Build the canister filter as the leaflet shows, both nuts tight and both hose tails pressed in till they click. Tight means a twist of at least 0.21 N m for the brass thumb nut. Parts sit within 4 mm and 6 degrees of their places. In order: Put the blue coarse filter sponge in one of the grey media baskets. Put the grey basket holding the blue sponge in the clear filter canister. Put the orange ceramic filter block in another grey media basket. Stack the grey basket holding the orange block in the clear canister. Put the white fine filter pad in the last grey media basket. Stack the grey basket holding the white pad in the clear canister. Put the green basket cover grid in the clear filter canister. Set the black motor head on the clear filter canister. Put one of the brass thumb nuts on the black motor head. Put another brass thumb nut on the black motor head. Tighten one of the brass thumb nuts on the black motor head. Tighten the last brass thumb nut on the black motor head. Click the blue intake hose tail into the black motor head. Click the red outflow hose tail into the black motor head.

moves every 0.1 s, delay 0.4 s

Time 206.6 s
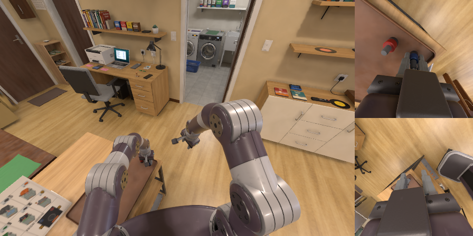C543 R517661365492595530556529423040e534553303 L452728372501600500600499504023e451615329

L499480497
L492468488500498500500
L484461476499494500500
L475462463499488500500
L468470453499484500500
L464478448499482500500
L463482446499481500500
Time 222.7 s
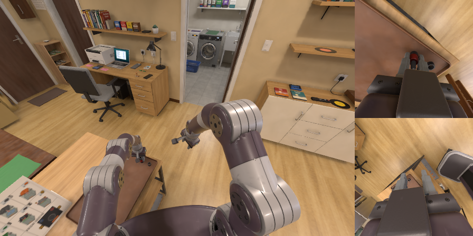C543 R517661365492595530556529423040e534553303 L437728379500600500600500503023e442621330

L492470484500497500500
L484465470500494500500
L476467456499488499500
L472473447499484499500
L469478444499482500500
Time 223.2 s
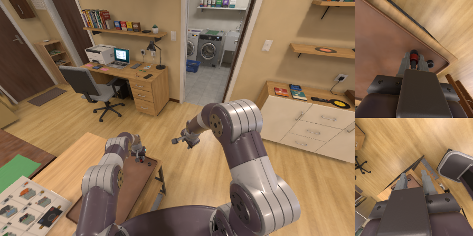C543 R517661365492595529556529423040e534553303 L436723378500600501600500504023e441612329

L469481443499481500500
L469482443498480500500
L469482443498481500500
L469481442499481501500
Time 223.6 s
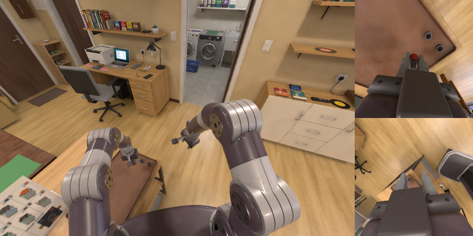C543 R517661365492595529556529423040e534553303 L426710360501600502597499522023e433592321

L469482443499481501500
L469482443499481500500
L469482444499481500500
L469482443499481500500
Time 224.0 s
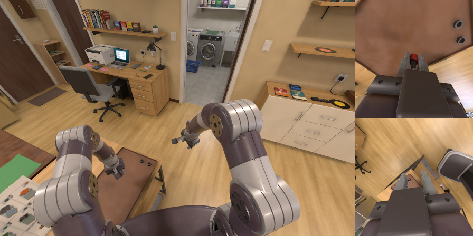C543 R517661365492595529556529423040e534553303 L413704339501600501589499545023e425583312

L469482443499480500500
L469482443499480500500
L469482443498481501500
L469482443498481501500
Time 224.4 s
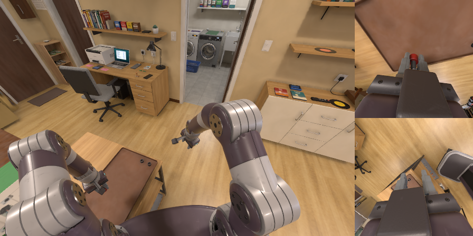C543 R517661365492595529556529423040e534553304 L400696316501600501574499568023e414573297

L469482443499481500500
L468482443499481500500
L468482443499481500500
L468482443498481500500
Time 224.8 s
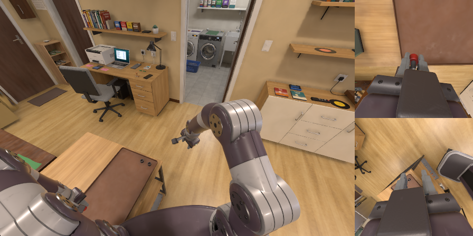C543 R517661365492595529556529423040e534553304 L384688289500600501549499587023e406565275

L469482443498481500500
L469483445499481501500
L471484447499482501500
L475487454499485500500
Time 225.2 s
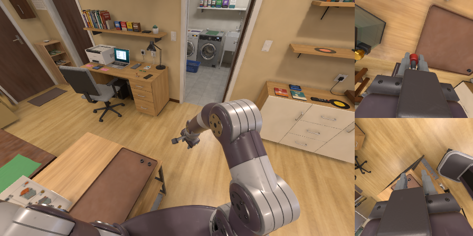C543 R517661365492595529556529423040e534553304 L372682269500600502527498596023e403562262

L480491463499488500500
L487496475499492500500
L492500486
L496500494
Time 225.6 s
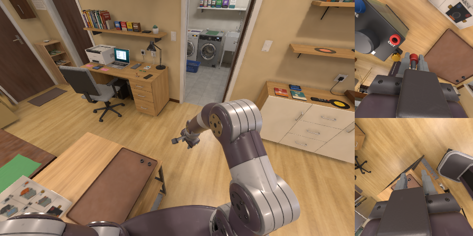C543 R517661365492595530556529423040e534553304 L359675246500600501500499600023e401562249

L500500498
hold
hold
hold
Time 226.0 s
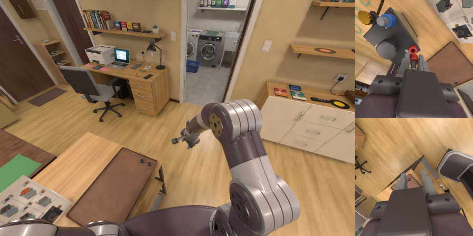C543 R517661365492595530556529423040e535553304 L353673235500600501488499599023e398564244

hold
hold
L501499501
hold
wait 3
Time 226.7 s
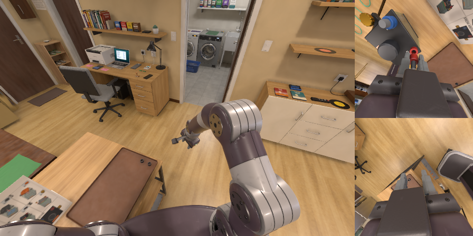C543 R517661365492595530556529423040e535553304 L352673235500600501488499599023e398564243

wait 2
L502504500499500500500
L502509500
L501511500
L501511499
L502509499
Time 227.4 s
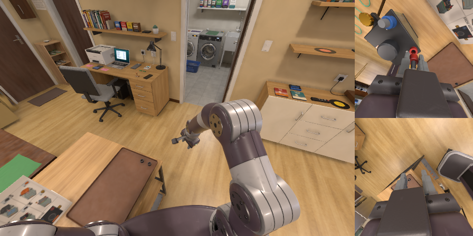C543 R517661365492595530556529423040e534553304 L353674235500600500488500599023e397565244

L502506500
L501503500
hold
hold
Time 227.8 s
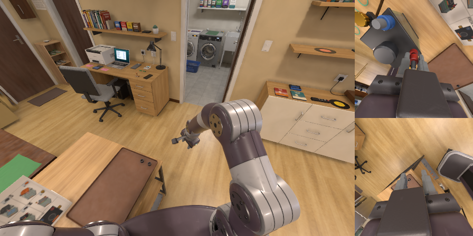C543 R517661365492595530556529423040e535553304 L353679235500600500488500599023e396567243

hold
L501501500
L501504500
L501507500
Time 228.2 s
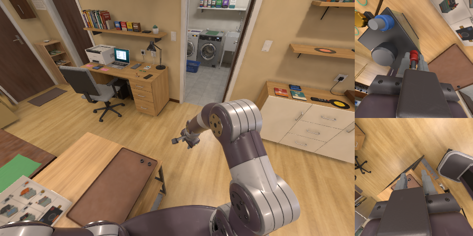C543 R517661365492595530556529423040e535553304 L353680235500600500488500599023e395568243

L501507500
L501509500
L501511500
L501511500
hold
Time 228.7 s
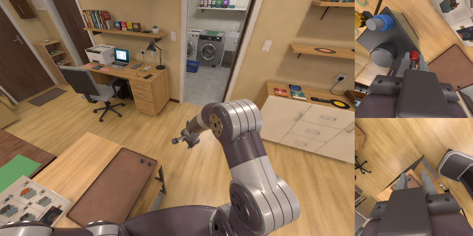C543 R517661365492595530556529423040e534553304 L352681235500600500488500599023e394569243

L501508500
L501504500
L501501500
L501498500
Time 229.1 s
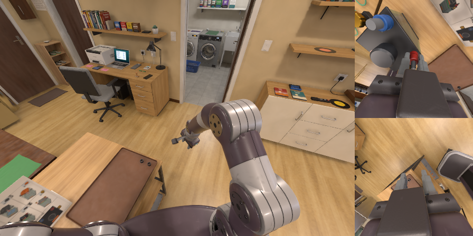C543 R517661365492595530556529423040e533553304 L351682235500600500488500599023e392570243

hold
hold
hold
L501498500500500500509
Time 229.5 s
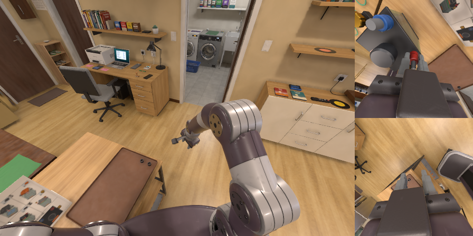C543 R517661365492595530556529423040e534553304 L352681235500600500488500599023e394569243

L501497500
L501495500500500500509
L501493500
L501492500500500500509
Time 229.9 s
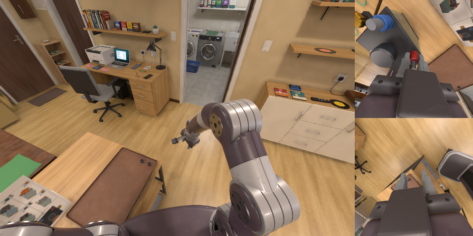C543 R517660365492595530556529423040e535553304 L353681235500600500488500599024e394569243

L501491500
hold
hold
hold
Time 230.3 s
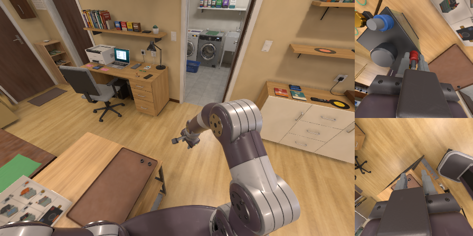C543 R518660365492595530556529423040e535553304 L353680235500600500488500599025e395568243

hold
hold
hold
L501498500500500500517
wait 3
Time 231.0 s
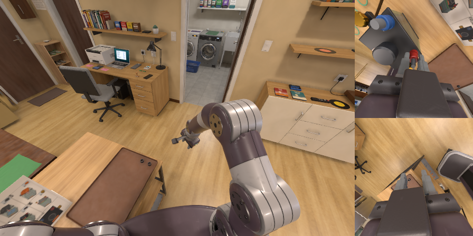C543 R518661365492595530556529423040e535553304 L353679235500600500488500599024e395568243

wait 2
R501493500 L501491500
R501486500 L502481502500500501500
R501485499 L502468512500503503500
R502487499 L502461525499508504500
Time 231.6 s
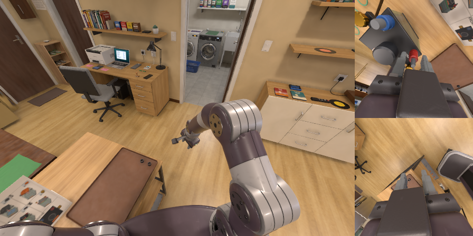C543 R517661365492595530556529423040e535553304 L353679235500600500488500599041e395568243

L503465543499513507500
R501498501 L503475556500516509500
L504483564500518509500
L504489566501520509500
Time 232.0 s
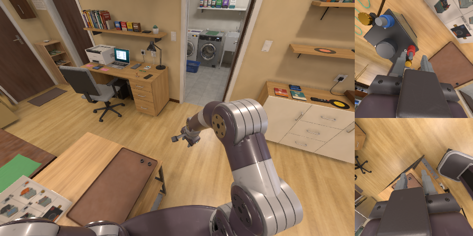C543 R517656365492595530556529423040e535551302 L353669238497600499491500600041e400563245

L504492565502520510500
L505492562503518509500
L505492553503515507500
L504494542503512506500
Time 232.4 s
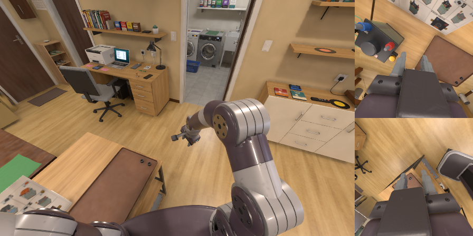C543 R517655365492595530556529423040e535550301 L354660262485599500515502599041e410553256

L503496529503509504500
L502497517502506503500
L501498508
hold
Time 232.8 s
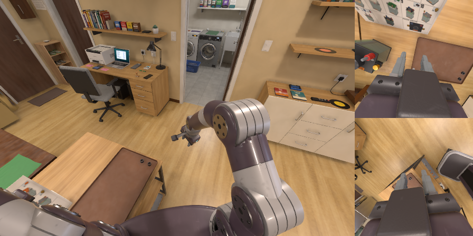C543 R517655365492595530556529423040e535550301 L356657286474596507538503592041e416551266

L501499500501500500500
hold
hold
hold
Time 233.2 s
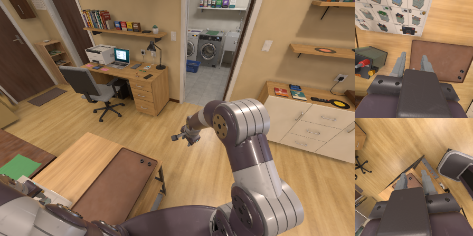C543 R517655365492595530556529423040e535550301 L356656293471595511544503590041e417551268

hold
hold
L501499498
hold
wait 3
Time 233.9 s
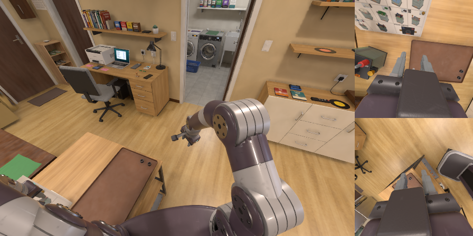C543 R517655365492595530556529423040e535550301 L356656293471595511544503590041e417551268

hold
hold
hold
hold
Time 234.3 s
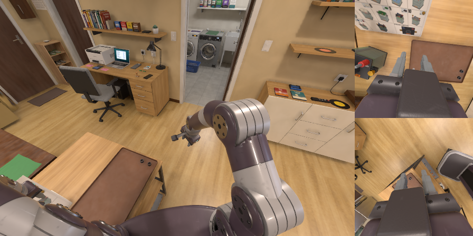C543 R517655365492595530556529423040e535550301 L356656293471595511544503590041e417551268

hold
hold
hold
hold
